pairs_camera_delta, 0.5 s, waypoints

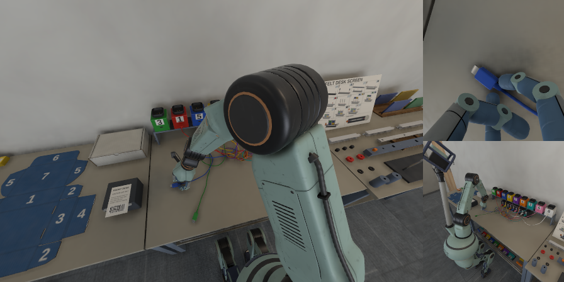R -154 199 661, -39 68 62, 89 10 45, 25, tips 0 28 102, 15 8 146, -15 7 146. Base. Camera 644, 0 -66 -75

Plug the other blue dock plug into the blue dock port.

position x=+0 y=+1 z=+2 rotation rx=-0.1 ry=+0.0 rz=+0.0 grip=-16 thumb thumb_x=+0 thumb_y=+0 thumb_z=+0 index index_x=-18 index_y=-7 index_z=-6 middle middle_x=+20 middle_y=-7 middle_z=-8 | base forward=+0 left=+0 turn_left=+0.0
